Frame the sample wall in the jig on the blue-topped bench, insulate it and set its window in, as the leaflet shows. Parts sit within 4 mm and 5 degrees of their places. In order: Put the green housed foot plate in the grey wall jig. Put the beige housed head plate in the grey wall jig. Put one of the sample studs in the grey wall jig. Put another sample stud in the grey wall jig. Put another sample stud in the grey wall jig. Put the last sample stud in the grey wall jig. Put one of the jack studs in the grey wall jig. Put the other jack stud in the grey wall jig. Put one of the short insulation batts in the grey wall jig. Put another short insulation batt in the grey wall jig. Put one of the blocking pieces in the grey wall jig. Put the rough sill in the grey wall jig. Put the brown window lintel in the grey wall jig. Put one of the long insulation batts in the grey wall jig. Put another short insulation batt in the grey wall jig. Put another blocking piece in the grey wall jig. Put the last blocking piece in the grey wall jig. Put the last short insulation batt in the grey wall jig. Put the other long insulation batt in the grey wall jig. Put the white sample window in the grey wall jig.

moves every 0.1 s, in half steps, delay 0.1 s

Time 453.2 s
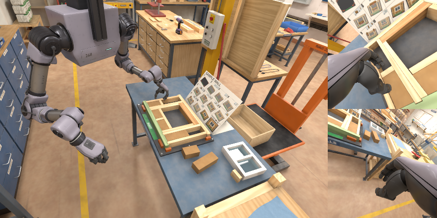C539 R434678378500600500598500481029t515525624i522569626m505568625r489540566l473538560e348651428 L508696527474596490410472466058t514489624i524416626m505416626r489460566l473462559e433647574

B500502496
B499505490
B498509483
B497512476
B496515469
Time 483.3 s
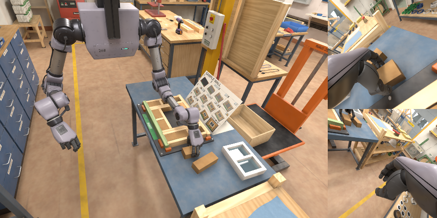C539 R399678395500600500578500438029t515525624i522569626m505568625r489540566l473538560e347651480 L554710419500600500472500596064t515493624i524414626m505414625r489460566l473462559e505655510

Lt500497500i500501500m500502500
Lt500494500i500504500m500505500
Li499508500m500505500
Lt500495500i500504500m500505500
Lt500495500i500505500m500505500
Lt500501500i500500499m500505500
Lt501489499i500506499m500505499r500500499l500500499
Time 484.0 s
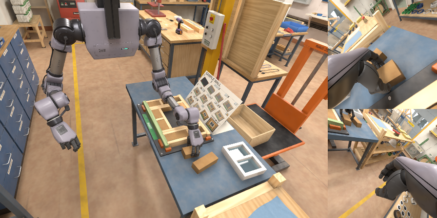C539 R399678395500600500578500438029t515525624i522569626m505568625r489540566l473538560e347651480 L554710419500600500472500596053t515488624i523420626m505420626r489460566l473462559e505655510

Lt502477496i499511498m500509497r500500497l500500497
L501498502t503467493i499515498m500513496
L500482500t502471494i499514498r500500497
L500462500i499515498m500514497r500500497l500500498
L502440499t502474495i499514498m500513497l500500498
L504430503t502476496i499512499m500512498r500500497l500500498
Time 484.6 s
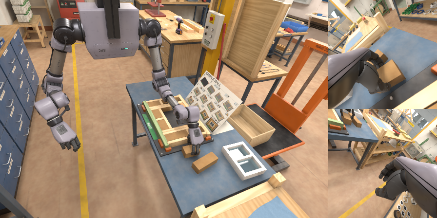C539 R399678395500600500578500438029t515525624i522569626m505568625r489540566l473538560e347651480 L554708419500600500472500596050t514486624i523421625m505421625r489460562l473462556e506655511

L507428515501498502500t502478497i499511499m500510498l500499498
L513438533504498500500t502480497i499510499m500509498r500499497l500499498
L524460562508496498500t502482497i499510499l500499498
L533482584511494499500t502483497i499509499m500508498r500499498l500499498
L537494598511494499500t502483498r500499498
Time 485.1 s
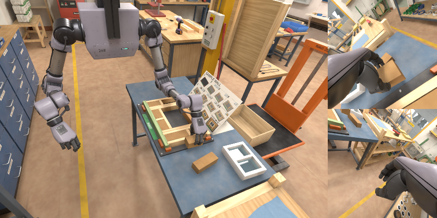C539 R399678395500600500578500438029t515525624i522569626m505568625r489540566l473538560e347651480 L557690426501600503470498595050t514486624i523421625m505421625r488459558l473461553e511655517

L538500595511494499500l500499499
L536504591513494499500t502482497i499510499m500509498r500499499
L533506584510494498500t502481497
L523510558506496499500
L513514533504498500500
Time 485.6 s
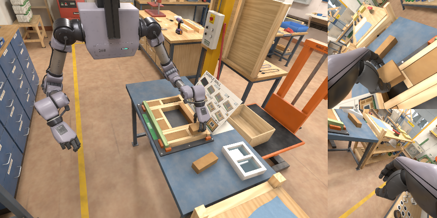C539 R399678395500600500578500438029t515525624i522569626m505568625r489540566l473538560e347651480 L566690451502599513465489593050t515486624i523421625m505421625r488457556l472460551e525648542

L505512511
hold
L500500500
hold
L500500500
L500506500
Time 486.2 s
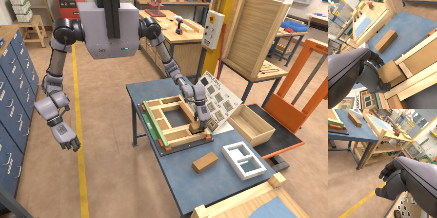C539 R399678395500600500578500438029t515525624i522569626m505568625r489540566l473538560e347651480 L568692456502599515464487592050t515486624i523421625m505421625r488457556l472460551e527646546

L500512500498502501500
L500514500
L500512500
L498510496
L497506493
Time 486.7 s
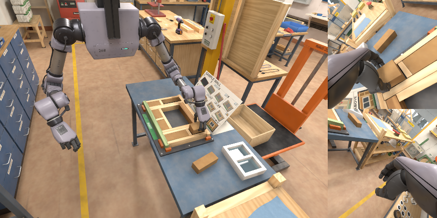C539 R399678395500600500578500438029t515525624i522569626m505568625r489540566l473538560e347651480 L568695456502599514465488593050t515486624i523421625m505421625r488457556l472460551e526647546

L497506495
L500510500497500499500
L501516506487500501500
L503516512479498503500
L502510510486500502500
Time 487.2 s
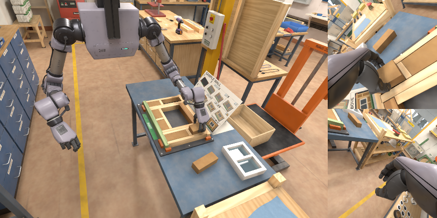C539 R399678395500600500578500438029t515525624i522569626m505568625r489540566l473538560e347651480 L568697455502599512465489593050t515487624i523422625m505421625r488457556l472460551e524647547

L500504504494500501500
hold
hold
L504512503496500502500
L504524503490500502500
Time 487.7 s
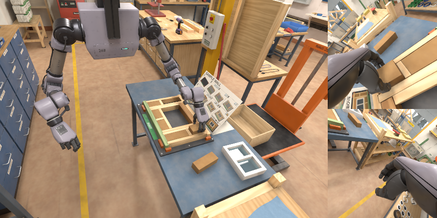C539 R399678395500600500578500438029t515525624i522569626m505568625r489540566l473538560e347651480 L568699456501600503465497593050t515487624i523422625m505421625r488457556l472460551e525645551

L502524504
L499516503
hold
hold
L500500500
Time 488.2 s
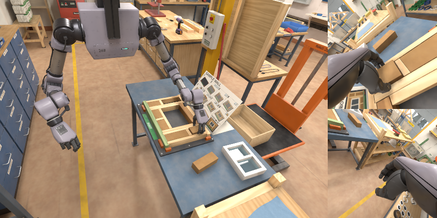C539 R399678395500600500578500438029t515525624i522569626m505568625r489540566l473538560e347651480 L568703457500600499465501593050t515487624i523422625m505421625r488457556l472460551e524645552

hold
Lt501486498i500507499m500506499
L501502502t500495500i500502500m500502500
Lt500501500i500499500m500499500
hold
Li500499500m500499500
Lt500501500i500499500m500499500
Lt500503500i500497500m500497500
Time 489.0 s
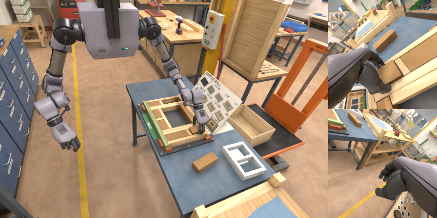C539 R399678395500600500578500438029t515525624i522569626m505568625r489540566l473538560e347651480 L568704457500600499465501593054t514489624i523420626m505420625r488457556l472460551e524645552

L500492500t500506500i501494500m500493500r500501503l500501502
L500480500t501505500m500493500r500501505l500502505
L500468500t501502500m500496500r500501506l501502506
L500464500502500499500m500499500r500501506l500501505
L500474500t500499500m500501500r500501505l500500503
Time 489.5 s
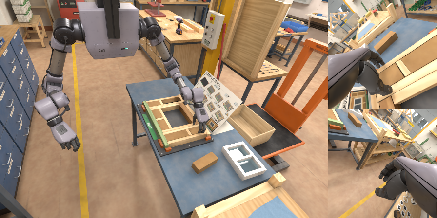C539 R399678395500600500578500438029t515525624i522569626m505568625r489540566l473538560e347651480 L568700457500600499464501593066t515494624i524414626m505413625r488458560l473462556e526644554

Ll500500502
Lr500501502
hold
L500500496
L502500477500498500500
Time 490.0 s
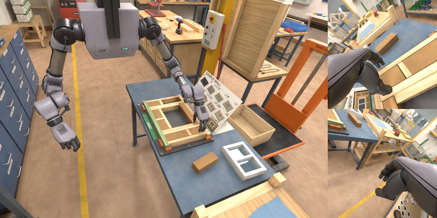C539 R399678395500600500578500438029t515525624i522569626m505568625r489540566l473538560e347651480 L568697457500600500465500594065t515493624i524414626m505413625r489460566l473462559e528642555

L505500454500494500500
L506498427500492500500
L506498409500492500500
L506498400500492500500
L505498398500490500500
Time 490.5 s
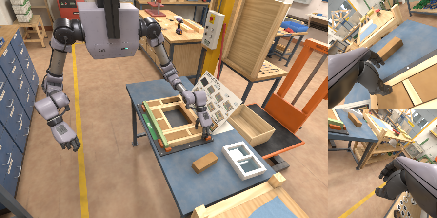C539 R399678395500600500578500438029t515525624i522569626m505568625r489540566l473538560e347651480 L570697440499600500459500591065t515493624i524414626m505414625r489460566l473462559e522650537

L506498400500490500500
L509498401501490497500
L509500401501490497500
L507502402499490498500
L505508412499490498500
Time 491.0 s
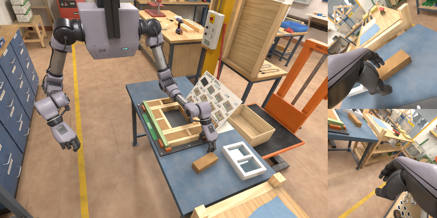C539 R399678395500600500578500438029t515525624i522569626m505568625r489540566l473538560e347651480 L572697414499600500451499587065t515493624i524414626m505414625r489460566l473462559e516651505

L505516429499492498500
L504526461
L502530486
L503522501
hold
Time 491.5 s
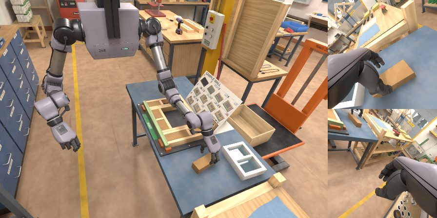C539 R399678395500600500578500438029t515525624i522569626m505568625r489540566l473538560e347651480 L573701401499600500448499585065t515493624i524414626m505414625r489460566l473462559e515644488

hold
hold
L501514502
L502528499500498500500
L502532499
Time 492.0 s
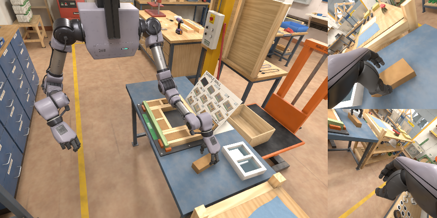C539 R399678395500600500578500438029t515525624i522569626m505568625r489540566l473538560e347651480 L573704401500600500447500585065t515493624i524414626m505414625r489460566l473462559e515644487

L500526500
L500522500
L499516498
L499510498
hold
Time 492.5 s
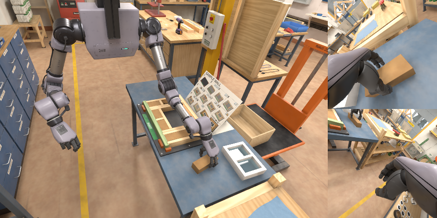C539 R399678395500600500578500438029t515525624i522569626m505568625r489540566l473538560e347651480 L573710401500600500447500585065t515493624i524414626m505414625r489460566l473462559e515643485

hold
hold
Lt500496500i500503500m500504500
Lt500493500i499506500m500507500
Lt500495500i499509500m500505500
Lt500496500i500505500m500505500
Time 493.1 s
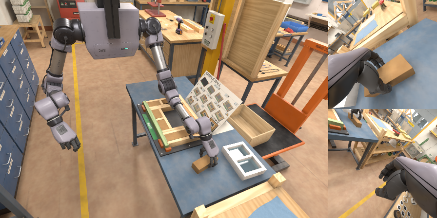C539 R399678395500600500578500438029t515525624i522569626m505568625r489540566l473538560e347651480 L573710401500600500447500585056t515489624i524418626m505418625r489460566l473462559e515643485

Lt500501500i500501500m500501500
Lt500489499i500504499m500505499r500500499
Lt501476496i499510498m500510497r500500497l500500498
Lt502467493i499515498m500515496
L500490500t503471494m500514496r500500497l500500497
L500472500i499515498m500515497r500500497
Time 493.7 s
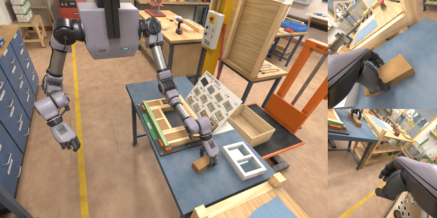C539 R399678395500600500578500438029t515525624i522569626m505568625r489540566l473538560e347651480 L573710401500600500447500585050t514486624i523421625m505421625r489460563l473462557e515643485

L501450502t503474495i499514498m500514497l500500498
L502430499t503476495i499513498m500512497r500500497l500500498
L498426510500504500500t502479496i499511498m500511497l500500498
L491432528497510499500t502481497i499510499m500510498r500499497l500499498
L480452556494516496500t502482497i499509499m500509498l500499498
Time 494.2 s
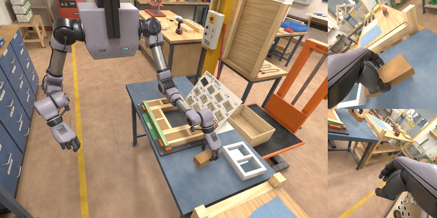C539 R399678395500600500578500438029t515525624i522569626m505568625r489540566l473538560e347651480 L573695402500600499448501586050t515486624i523422625m505421625r489460559l473462554e515645489

L469476581493524494500t502483498i499508499m500508498r500499498l500499498
L462492599493530494500r500499499l500499498
L461498606492534493500r500499499
L464500594492530493500
L471502575494524496500t501481497i499509499r500499499l500499499
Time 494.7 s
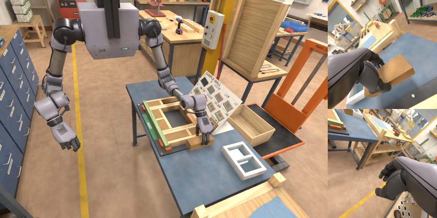C539 R399678395500600500578500438029t515525624i522569626m505568625r489540566l473538560e347651480 L564690425506599492471510595051t515487624i523421625m505421625r488458556l472461551e515653518

L482502546495516498500
L492500521
hold
L500500500501502502500
hold
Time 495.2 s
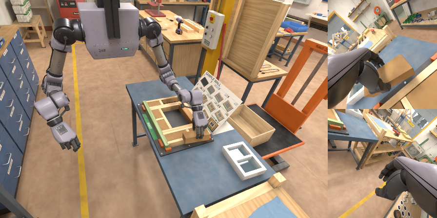C539 R399678395500600500578500438029t515525624i522569626m505568625r489540566l473538560e347651480 L561690433507599488480513597050t515487624i523421625m505421625r488457556l472460550e517653534

hold
hold
B497500500
B490500502
B480500505
B470499508
